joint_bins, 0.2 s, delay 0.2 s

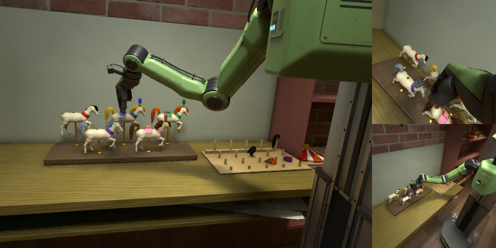R joints 18 35 98 -96 56, 518 -455 207, 1 -6 -100, 48 -88 5, 0, tips 15 35 125, 16 56 126, 7 45 63, -10 43 55. Torso joints 811. Base. Camera 280 504 412, 0 -97 -25, -100 -2 7

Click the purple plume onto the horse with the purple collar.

128 127 119 137 127 0 128 128 128 128 128 128 128 128 128 128 128 128 128 128 128 128
